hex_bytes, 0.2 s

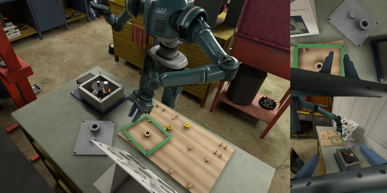R -222 453 1121, 41 25 -87, -77 -41 -48, 110. L -35 684 585, -40 90 -17, -48 -5 88, 27. Base. Camera 800, 2 69 73, 100 -3 0

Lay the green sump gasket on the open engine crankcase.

8008008008008008000006F55EA7EA837685743C06800800800
